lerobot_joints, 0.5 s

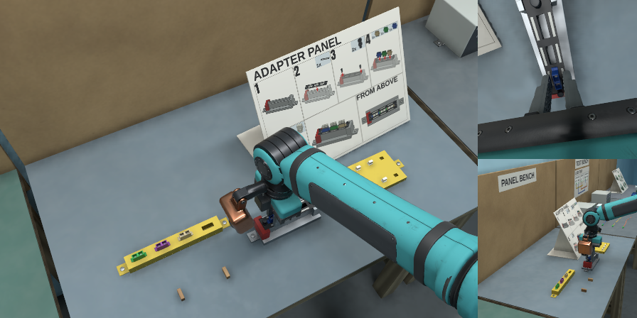R joints -17 -6 117 0 69 -80, 552 152 58, 0 0 -100, -99 -12 0, 18. Camera 124 390 965, 54 -20 -82, -34 -94 0
{"j1.pos": -17.2, "j2.pos": -5.8, "j3.pos": 116.7, "j4.pos": 0.1, "j5.pos": 69.2, "j6.pos": -79.9, "grip.pos": 17}

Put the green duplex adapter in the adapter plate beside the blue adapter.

{"j1.pos": -22.4, "j2.pos": -8.2, "j3.pos": 116.6, "j4.pos": 0.5, "j5.pos": 60.0, "j6.pos": -74.7, "grip.pos": 20}
